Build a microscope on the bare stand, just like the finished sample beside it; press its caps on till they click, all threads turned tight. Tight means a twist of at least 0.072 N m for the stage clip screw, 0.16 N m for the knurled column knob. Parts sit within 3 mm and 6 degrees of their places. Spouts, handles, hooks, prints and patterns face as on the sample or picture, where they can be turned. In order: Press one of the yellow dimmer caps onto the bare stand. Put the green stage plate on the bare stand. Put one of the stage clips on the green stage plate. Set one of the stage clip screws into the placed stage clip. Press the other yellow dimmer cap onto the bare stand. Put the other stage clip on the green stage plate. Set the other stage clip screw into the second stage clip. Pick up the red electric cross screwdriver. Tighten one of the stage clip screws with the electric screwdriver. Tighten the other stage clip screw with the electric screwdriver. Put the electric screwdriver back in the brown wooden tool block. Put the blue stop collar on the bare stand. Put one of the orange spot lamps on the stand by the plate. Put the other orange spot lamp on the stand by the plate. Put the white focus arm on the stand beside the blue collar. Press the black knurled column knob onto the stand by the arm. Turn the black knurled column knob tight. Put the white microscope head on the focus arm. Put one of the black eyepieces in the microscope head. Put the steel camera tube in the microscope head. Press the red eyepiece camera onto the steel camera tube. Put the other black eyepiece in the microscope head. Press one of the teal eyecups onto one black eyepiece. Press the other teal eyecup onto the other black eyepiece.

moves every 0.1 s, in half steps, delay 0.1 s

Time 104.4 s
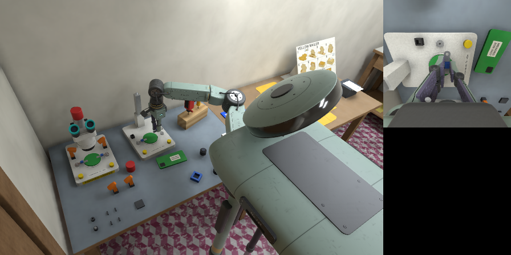C543 R470734496500600499556499417010e559681488

R497544518
R498524502
R500510500
hold
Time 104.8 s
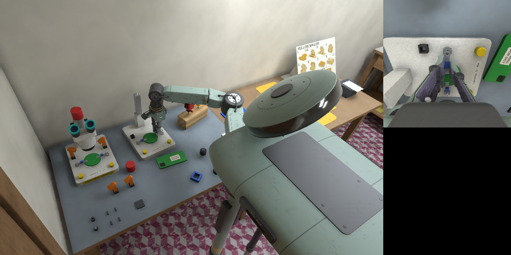C543 R469740499500600500556500417010e559683488

hold
hold
R500504500
R500508500
R500512500
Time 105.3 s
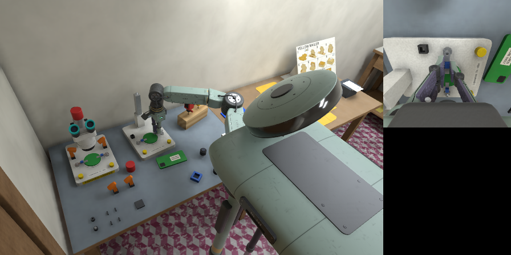C543 R469741499500600500556500417010e559684488

R500512498
R500512500e502514502
R500512500
R500512500
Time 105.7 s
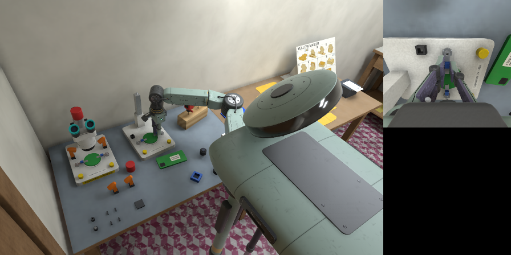C543 R469744499500600500556500417010e559685489

R500512500
hold
R500500500
R500498500
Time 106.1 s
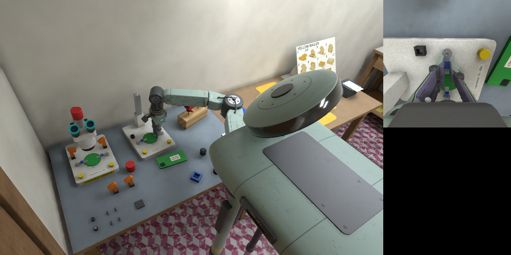C543 R469745499500600500556500417010e559687489

hold
hold
hold
hold
R500500500500500500513
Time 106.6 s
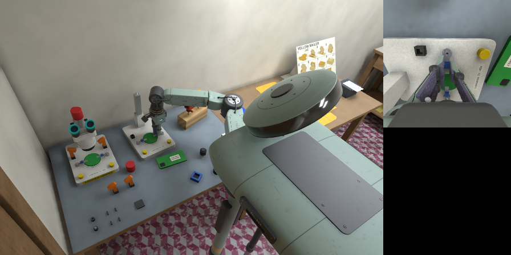C543 R469744499500600500556500417010e559687489

hold
hold
hold
hold
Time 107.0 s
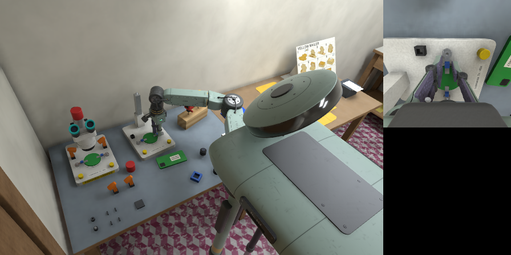C543 R469744499500600500556500417023e559686489

hold
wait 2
R500478498
R496456492498500500503
R487438469500502500500
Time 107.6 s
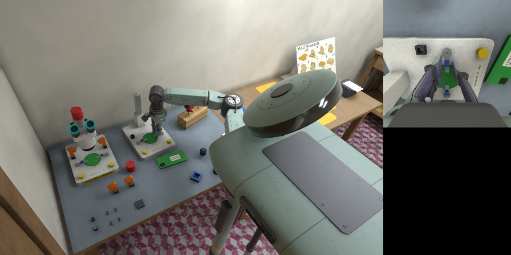C543 R469742498500600500556500417023e559686489

R477434441500504500500
R468444414500504500500
R462460400500506500500
R461476396500506500500
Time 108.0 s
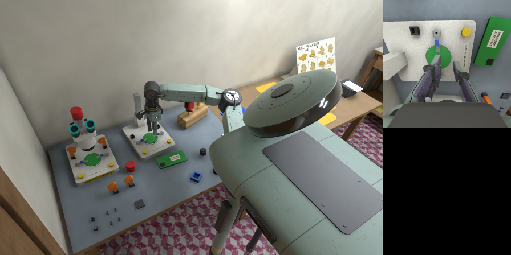C543 R464730485499600500554500416026e555679488

R459482392498506500500
R457486390498506500500
R457490390
R457492390500504500500
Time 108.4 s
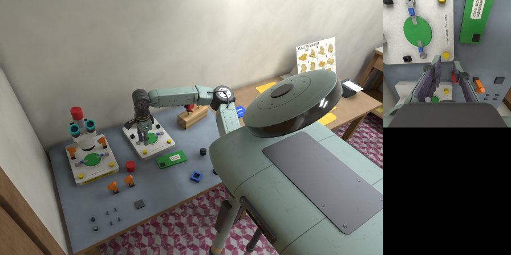C543 R455726459500600500550500414026e541673485

R459494392500506500500
R459496390498506500500
R459498390498506500500
R459498392
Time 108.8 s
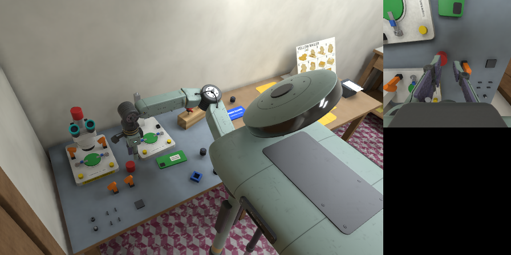C543 R447725440500600500547500412026e530670481

R459500392500506500500
R459502392500506500500
R457504388498506502500
R459504392498504502500
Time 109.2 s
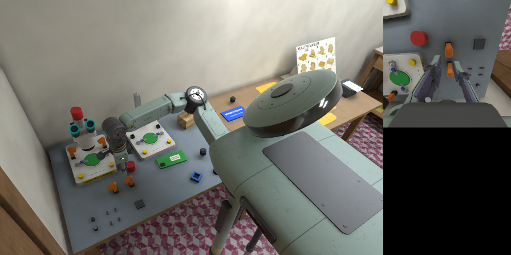C543 R439725417500600501544500410026e513667472

R459506392500506500500
R459510392500506500500
R457514390
R459518396500504502500
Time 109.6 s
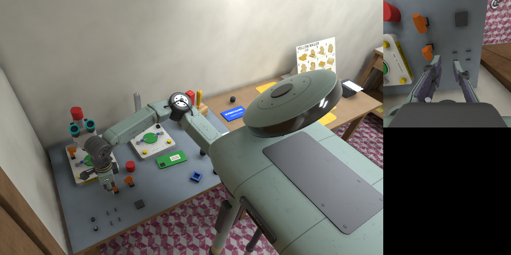C543 R430727394501600500540500408026e496667459

R461526398500506502500
R464540404498506502500
R470552421
R480552451
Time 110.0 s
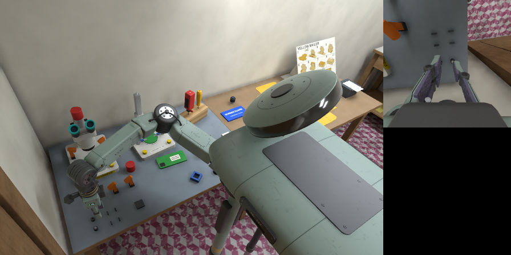C543 R422735371500600500537500407026e481671440

R491544476
R498526496
R500510500
R500500502500502500500
